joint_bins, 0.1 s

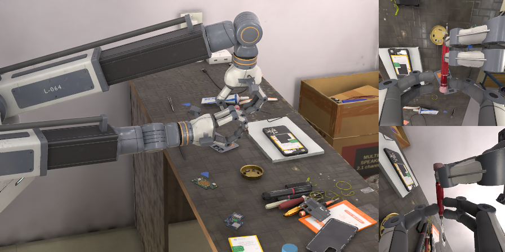R joints -44 83 152 57 13 -39, 659 362 140, 84 55 0, 17 -26 95, 5, tips 0 -13 130, 12 9 131, -12 9 131. L joints 19 106 239 -9 -107 11, 632 407 152, -7 14 -99, -85 -53 -1, 25, tips 0 22 130, 12 -21 131, -12 -21 130. Torso joints 440. Camera 944 -1046 875, -26 85 -46, 95 30 1

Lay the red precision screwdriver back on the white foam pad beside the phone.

128 129 128 131 128 119 0 128 128 128 128 128 128 128 128 128 128 128 128 128 128 128 50 128 128 128 128 128 128 128 128 128 128
